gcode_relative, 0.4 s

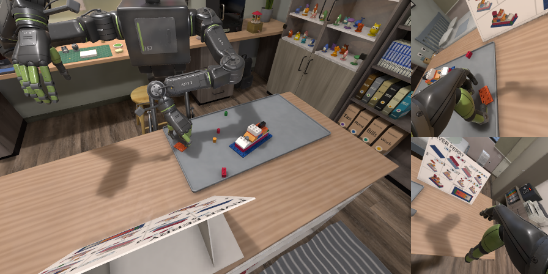R 485 -262 1115, 0 0 -100, 100 0 0, 96, tips 15 -12 123, 21 106 124, 4 106 125, -13 107 122, -28 104 102. L 480 45 832, 0 0 -100, -73 -68 0, 34, tips 16 -13 110, 15 -80 111, 6 -44 74, -10 -41 66, -22 -39 59. Base. Camera 1009 51 1390, -69 13 -71, 17 99 1

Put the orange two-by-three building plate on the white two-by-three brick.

T2 G91 G1 X0.1 Y0.3 Z-6.2 A0.0 B0.0 C0.0 S34.2
